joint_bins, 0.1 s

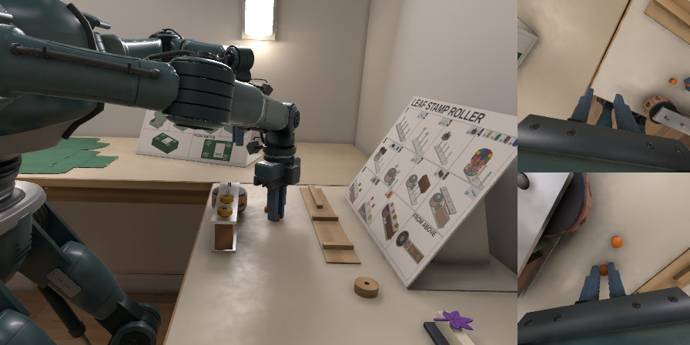R joints 82 -5 -100 61 -92 78 105, 489 75 16, 0 -1 -100, 62 78 -1, 15. L joints 107 69 -109 116 -86 84 -122, 401 310 130, 1 -1 -100, 21 -98 1, 36. Torso joints 337. Base. Camera 410 -676 328, 5 96 -28, 100 -4 3

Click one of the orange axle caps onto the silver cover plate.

130 129 129 130 129 130 129 0 128 128 128 128 128 128 128 83 128 128 128 128
